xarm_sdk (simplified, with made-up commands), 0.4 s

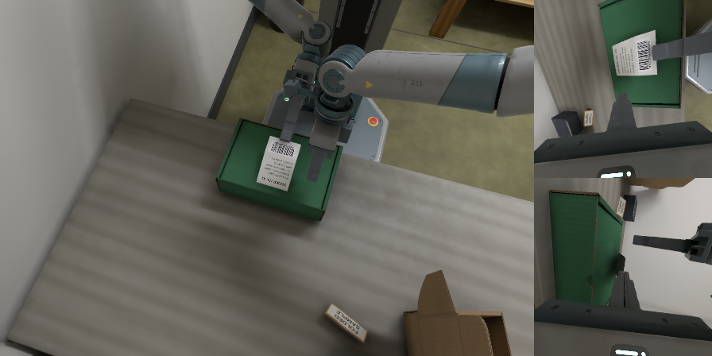R 469 -77 932, 98 -1 -20, 20 0 98, 0. L 549 7 947, 34 -1 -94, -94 1 -34, 0. Base. Camera 876 5 1686, -36 -12 -92, -29 96 0
right.set_servo_cartesian([468.7, -77.1, 932.2, 101.6, 0.0, 89.3])
right.set_gripper_position(1)
left.set_servo_cartesian([549.2, 7.3, 946.9, -160.0, -0.1, -90.7])
left.set_gripper_position(0)
base.move(0.0, 0.0, 0.0)

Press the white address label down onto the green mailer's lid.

right.set_servo_cartesian([461.3, -77.6, 901.8, 101.7, -0.1, 89.3])
right.set_gripper_position(0)
left.set_servo_cartesian([545.6, -75.4, 918.3, -160.0, 0.0, -90.7])
base.move(-0.1, 0.0, 0.0)
